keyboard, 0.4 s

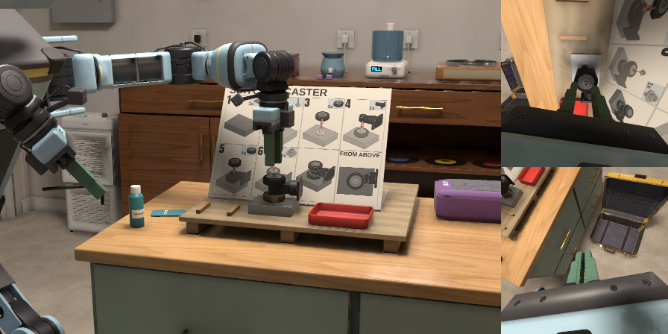R -250 282 1065, 61 77 18, 28 0 -96, 4. L 50 330 1502, 0 100 -1, 48 1 88, 26. Base. Camera 1154, 0 23 97, 100 1 0

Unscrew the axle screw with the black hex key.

R> x4 L> d1 f8 w3 e2
